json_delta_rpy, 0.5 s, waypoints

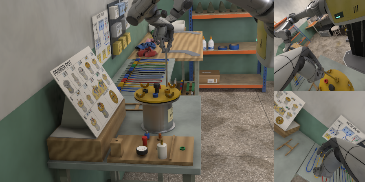R 562 -372 302, 0 0 -100, 100 1 0, 44, tips 14 20 134, 26 81 135, 7 81 136, -11 44 71. L 511 41 359, 1 0 -100, 49 87 0, 5, tips 16 -36 134, 17 -66 135, 7 -48 68, -11 -46 60. Base. Camera 365 1463 687, 18 -92 -34, -98 -17 -6

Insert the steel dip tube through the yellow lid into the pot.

{"right": {"position": {"x": 0.2, "y": 0.1, "z": -0.1}, "rotation": {"roll": -0.1, "pitch": 0.0, "yaw": 0.0}, "thumb": {"thumb_x": 0.2, "thumb_y": 0.2, "thumb_z": 0.0}, "index": {"index_x": -0.1, "index_y": 0.3, "index_z": -0.1}, "middle": {"middle_x": 0.0, "middle_y": 0.1, "middle_z": 0.0}, "ring": {"ring_x": 0.0, "ring_y": -0.1, "ring_z": -0.2}}, "left": {"position": {"x": -0.8, "y": -1.3, "z": -10.9}, "grip": 0.00, "thumb": {"thumb_x": 1.0, "thumb_y": -16.0, "thumb_z": -5.0}, "index": {"index_x": 2.4, "index_y": 14.5, "index_z": -4.9}, "middle": {"middle_x": -0.1, "middle_y": 0.5, "middle_z": 0.4}, "ring": {"ring_x": 0.0, "ring_y": 0.6, "ring_z": 0.3}}, "base": {"forward": 0.1, "left": 0.0, "turn_left": 0.0}}
